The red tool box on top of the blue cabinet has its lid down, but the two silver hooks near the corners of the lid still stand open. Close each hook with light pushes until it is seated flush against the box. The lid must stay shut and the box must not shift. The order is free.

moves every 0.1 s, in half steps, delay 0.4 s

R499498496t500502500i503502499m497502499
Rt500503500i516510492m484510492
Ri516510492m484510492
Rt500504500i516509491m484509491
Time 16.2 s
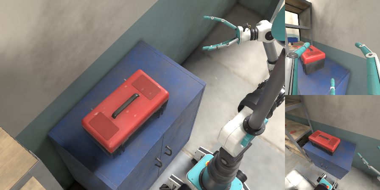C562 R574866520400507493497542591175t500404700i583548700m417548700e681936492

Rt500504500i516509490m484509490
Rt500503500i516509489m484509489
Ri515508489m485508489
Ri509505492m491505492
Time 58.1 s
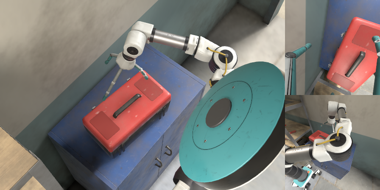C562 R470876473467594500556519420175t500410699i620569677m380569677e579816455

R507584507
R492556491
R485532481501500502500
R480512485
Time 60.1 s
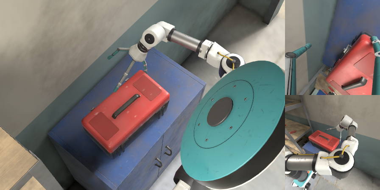C562 R472889486448584487562527426175t500410699i617567679m380569677e590829455

R488498503i498500502
R486498505i499498502
R498476508i499496503
R521438513i499494504
R542404505500504500500i498494505
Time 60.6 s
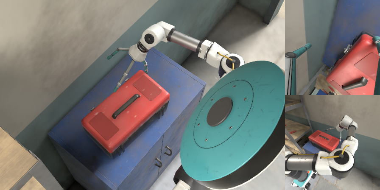C562 R472889486447584487562527426175t500410699i619571676m380569677e590830455

R556384491500508500500i500499501
R571390469500518500500i500502498
R587410446500530500500i502504496
R603428430500542500500i501503498
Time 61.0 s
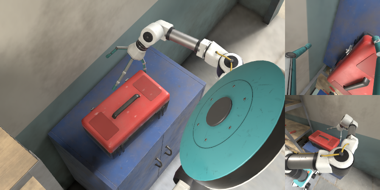C562 R471887488447584487562527426175t500410699i619568678m380569677e588829455

R614440422500548500500
R615444420500550500500
R613448421500550500500
R602454426499546498500
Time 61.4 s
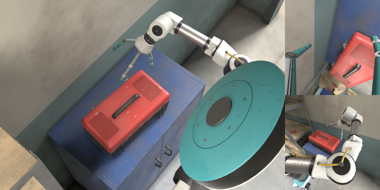C562 R480871486446584491556527422175t500410699i619567678m380569677e598827452

R587460436499538498500
R563470454499528498500
hold
R515492487
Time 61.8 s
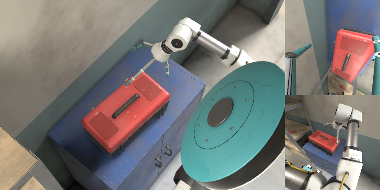C562 R498862475445583506534528410175t500410699i620569677m380569677e616833443

hold
hold
hold
hold
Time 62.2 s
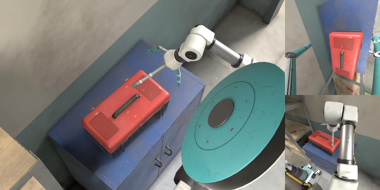C562 R510857468447583515517528405175t500410699i620569677m380569677e623838438

hold
R499496496
R498496494
hold
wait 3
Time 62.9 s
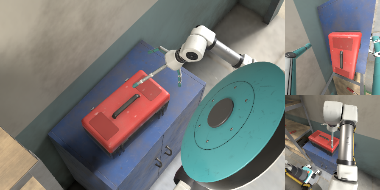C562 R510857468448584515516527405175t500410699i620569677m380569677e624838437

hold
hold
hold
hold
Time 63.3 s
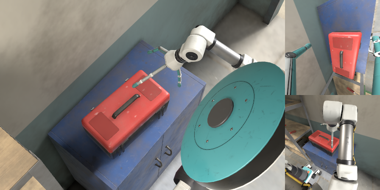C562 R510857468448584515516527405175t500410699i620569677m380569677e623837438

hold
hold
hold
hold
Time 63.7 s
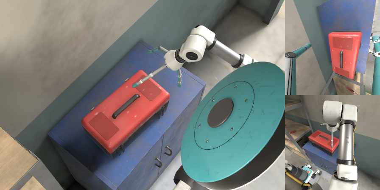C562 R510857468448584515516527405175t500410699i620569677m380569677e623837438

done
